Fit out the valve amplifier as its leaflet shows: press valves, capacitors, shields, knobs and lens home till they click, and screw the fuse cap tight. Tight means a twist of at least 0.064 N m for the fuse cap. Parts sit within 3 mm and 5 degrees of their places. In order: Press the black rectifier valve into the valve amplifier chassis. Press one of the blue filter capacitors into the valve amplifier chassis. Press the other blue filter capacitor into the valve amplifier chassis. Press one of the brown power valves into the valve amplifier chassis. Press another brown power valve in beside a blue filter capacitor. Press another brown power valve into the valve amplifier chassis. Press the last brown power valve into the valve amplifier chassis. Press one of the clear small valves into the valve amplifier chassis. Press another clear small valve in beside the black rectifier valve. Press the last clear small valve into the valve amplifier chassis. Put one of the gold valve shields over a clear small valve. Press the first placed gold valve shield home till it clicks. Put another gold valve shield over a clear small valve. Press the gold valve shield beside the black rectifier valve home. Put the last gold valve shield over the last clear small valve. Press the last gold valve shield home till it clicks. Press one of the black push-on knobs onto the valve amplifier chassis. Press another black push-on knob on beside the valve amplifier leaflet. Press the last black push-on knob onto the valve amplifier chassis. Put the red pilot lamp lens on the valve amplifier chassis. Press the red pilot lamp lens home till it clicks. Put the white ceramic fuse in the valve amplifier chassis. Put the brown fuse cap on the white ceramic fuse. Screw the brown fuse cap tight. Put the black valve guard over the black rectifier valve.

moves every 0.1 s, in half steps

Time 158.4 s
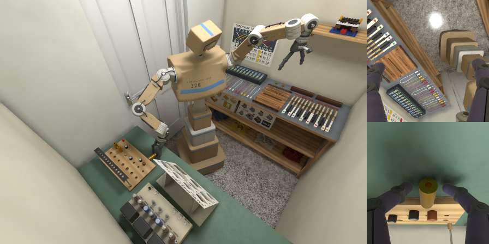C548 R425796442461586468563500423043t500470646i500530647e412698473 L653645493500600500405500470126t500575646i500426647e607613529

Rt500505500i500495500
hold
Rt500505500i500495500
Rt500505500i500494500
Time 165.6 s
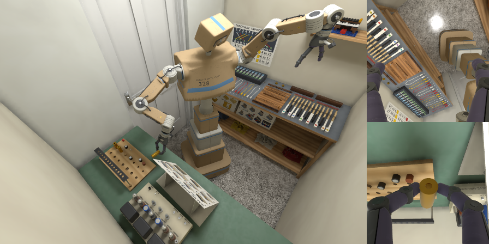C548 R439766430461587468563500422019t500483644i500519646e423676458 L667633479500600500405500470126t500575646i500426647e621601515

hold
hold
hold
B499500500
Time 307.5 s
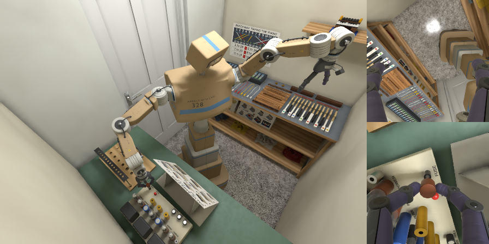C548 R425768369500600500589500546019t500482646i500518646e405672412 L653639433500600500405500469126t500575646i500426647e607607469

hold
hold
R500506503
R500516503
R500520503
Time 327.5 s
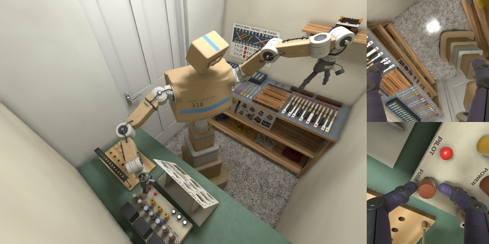C548 R425778369500600500486500401031t500476646i500524647e407684413 L653639433500600500405500469126t500575646i500426647e607607469

R502498504500386500500
R502496504500386500500
R502496504500388500500
R502496504500386500500
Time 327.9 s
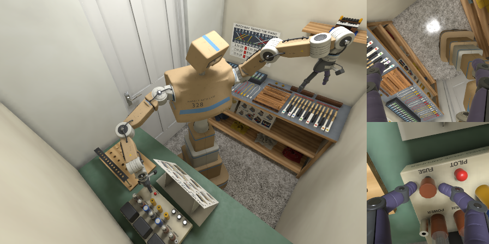C548 R425778369500600500562500421031t500476646i500524647e407683413 L653639433500600500405500469126t500575646i500426647e607607469

R502496504500386500500
R501496501500388500500
R500496503500386500500e507488490
R500496503500388500500
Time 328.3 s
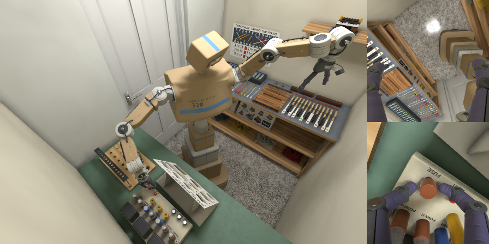C548 R425778369500600500600500491031t500476646i500524647e407681412 L653639433500600500405500469126t500575646i500426647e607607469

R502496504500388500500
R502496504499388501500
R500496503499386501500
R500496503500388500500
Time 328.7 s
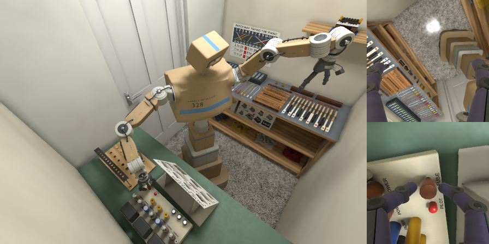C548 R425778369500600500575500566031t500476646i500524647e407679411 L653639433500600500405500469126t500575646i500426647e607607469

R500496503500386500500
R500496503500388500500e507486493
R500496503500386500500
R501496501500386500500
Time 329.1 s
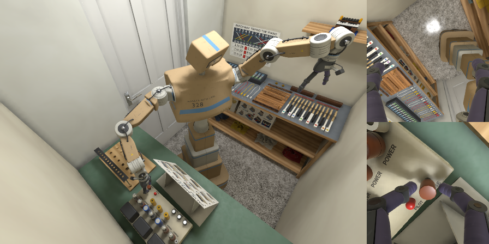C548 R425778369500600500503500600031t500476646i500524647e408676410 L653639433500600500405500469126t500575646i500426647e607607469

R501498501499388501500
R501496501499384499500
R501496501500386500500
R500496503500386500500
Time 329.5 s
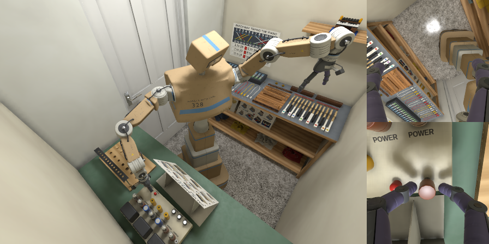C548 R425778369500600500430500572031t500476646i500524647e409675409 L653639433500600500405500469126t500575646i500426647e607607469

R501496501500388500500t500505500i500495500e510486493
R501496501500402500500
R503496503500424500500t500505500i500495500
R502496504500456500500t500499500i500495500
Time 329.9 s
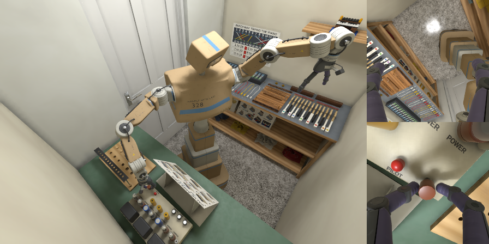C548 R425778369500600500401500510023t500479646i500519647e410673408 L653639433500600500405500469126t500575646i500426647e607607469

Rt500499500i500495500
Rt500502500i500499500
Rt500511497i500487495
Rt500520492i500475487
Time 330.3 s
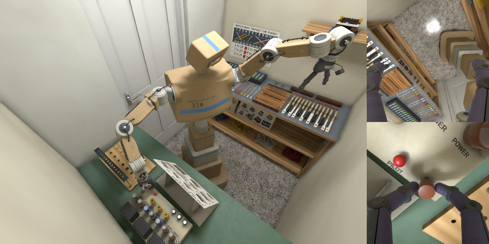C548 R425778369500600500400500503020t500480646i500517647e410672408 L653639433500600500405500469126t500575646i500426647e607607469

R500496503500508500500t500525489i500467482
R500496503500544500500i500468483
R500496503499582501500t500524489i500468483
R500496503499602501500
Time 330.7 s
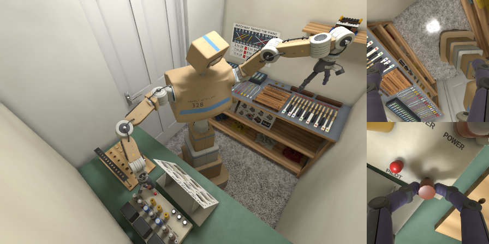C548 R425778369500600500405500532018t500481646i500516646e409673408 L653639433500600500405500469126t500575646i500426647e607607469

R500496503500610500500
R500496503500610500500
R500496503500608500500e501504501
R500496503499610501500
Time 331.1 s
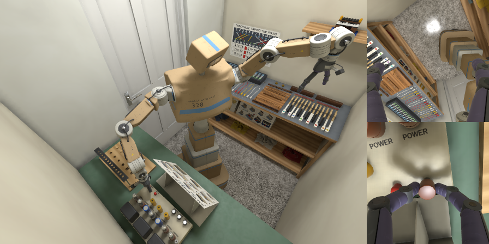C548 R425778369500600500455500590018t500481646i500516646e408676410 L653639433500600500405500469126t500575646i500426647e607607469

R500496503499608501500
R500496503500610500500
R501496501500608500500
R501496501500610500500
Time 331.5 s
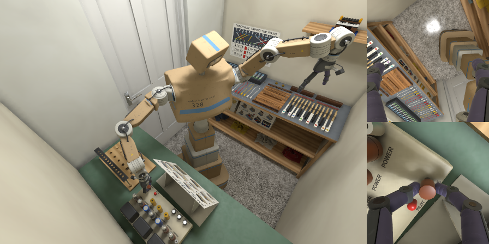C548 R425778369500600500530500595018t500482646i500516646e408678410 L653639433500600500405500469126t500575646i500426647e607607469

R501496501500610500500
R501496501500608500500
R501496501499608501500
R501496501499608501500
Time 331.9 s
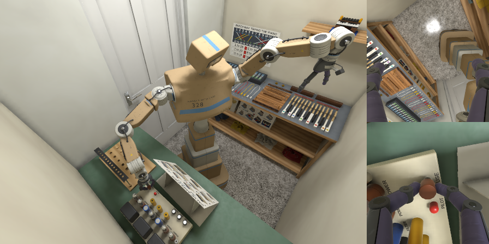C548 R425779369500600500589500546018t500482646i500516646e407680411 L653639433500600500405500469126t500575646i500426647e607607469

R501496501500610500500e504504498
R500496500500610500500
R500496500500608500500
R499496501500610500500
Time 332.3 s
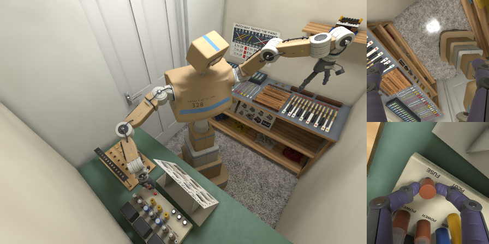C548 R425779369500600500595500469018t500482646i500516646e407681412 L654639433500600500405500469126t500575646i500426647e607607469

R499496501500610500500
R499496501499608501500
R499496501499610501500
R499496501500608500500
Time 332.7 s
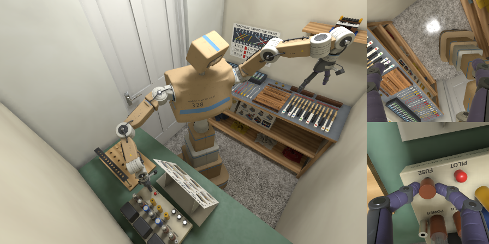C548 R426779369500600500546500411018t500482646i500516646e407684413 L654639433500600500405500469126t500575646i500426647e607607469

R499496501500608500500
R499496501500608500500e504506498
R499496501500610500500
R499496501500608500500
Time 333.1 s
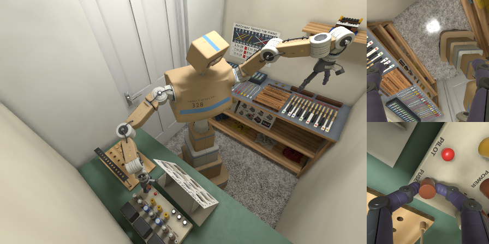C548 R425779369500600500469500405018t500482646i500516646e407685413 L654639433500600500405500469126t500575646i500426647e607607469

R499496501499602501500
R499496501499568501500
R495498506501528501500
hold
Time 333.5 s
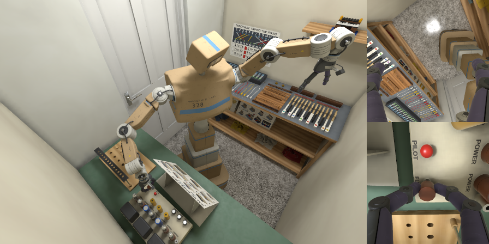C548 R426779368500600500429500430017t500482646i500516646e407687414 L654639433500600500405500469126t500575646i500426647e607607469

hold
Rt500518492i500475488
Rt500506498i500491497
R496498507t500499500i500501500
Rt500497500i500503500
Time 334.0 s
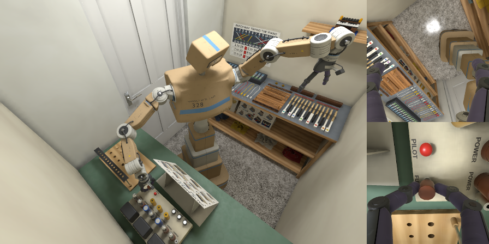C548 R425779368500600500428500430020t500480646i500517646e407687414 L654639433500600500405500469126t500575646i500426647e607607469

Rt500496500i500505500
Rt500493500i500508500
hold
Rt500498500i500504500
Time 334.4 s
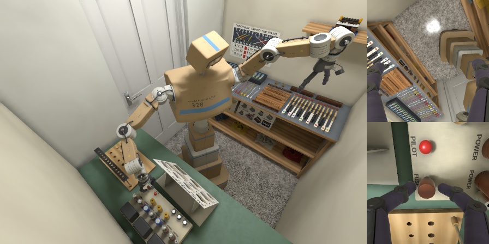C548 R425779369500600500428500430034t500473646i500524647e407687414 L653639433500600500405500469126t500575646i500426647e607607469

hold
hold
hold
R500484503
R500468503
